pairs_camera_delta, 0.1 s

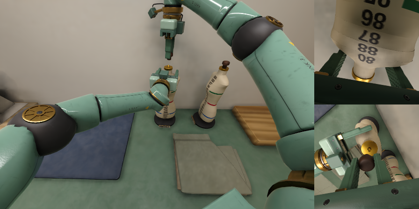R 51 -211 488, -1 75 66, 37 -61 70, 28. L 53 -157 558, 26 -66 71, -97 -17 20, 72. Base. Camera 582, 0 -75 -66

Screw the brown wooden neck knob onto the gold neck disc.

R: position x=+0 y=-1 z=+3 rotation rx=-0.2 ry=+0.0 rz=+0.0 grip=-28 | L: position x=+0 y=+10 z=+10 rotation rx=-1.3 ry=-0.5 rz=+0.8 grip=-1 | base forward=+0 left=+0 turn_left=+0.0
